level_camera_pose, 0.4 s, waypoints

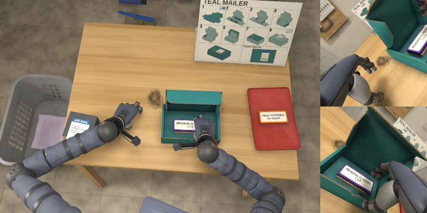R 140 1266 433, 0 99 15, 4 -15 99, 65, tips 15 7 125, 24 87 126, 7 86 125, -10 40 66, -21 39 59. L -114 1267 487, 8 98 15, -45 17 -87, 55, tips 15 -12 124, 24 -81 125, 6 -82 125, -10 -40 66, -22 -39 60. Base. Camera 2124, -1 92 39, 100 1 0
R535816358500599515504485599065t500500500i500500500m500500500r500500500l500500500 L472817372508598515455517413055t500500500i500500500m500500500r500500500l500500500 B500500500

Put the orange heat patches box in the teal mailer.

R569817354500599513503487599065l500500499 L472817372508598515455517413054t500499500
